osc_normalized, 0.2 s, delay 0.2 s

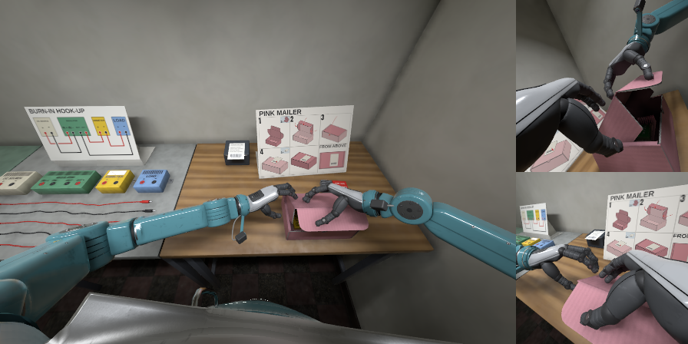R 384 -127 1043, -28 69 -67, 95 30 -9, 70, tips 15 4 124, 21 89 126, 4 89 125. L 410 -50 1009, 17 -69 -70, -56 52 -65, 67, tips 15 -6 124, 22 -88 125, 4 -88 125. Base. Head 6 48. Camera 108 9 1500, 66 7 -74, 11 -99 0

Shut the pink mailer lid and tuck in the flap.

[-0.002, 0.001, -0.026, 0.015, -0.146, 0.008, -0.29, 0.002, 0.021, 0.000, 0.000, -0.011, 0.000, 0.000, 0.000, 0.000, 0.122, -0.001, -0.063, 0.130, 0.152, -0.031, -0.42, 0.000, 0.000, 0.000, 0.000, 0.000, 0.000, 0.000, 0.000, 0.000, 0.000, 0.000, 0.000, 0.000, 0.000]
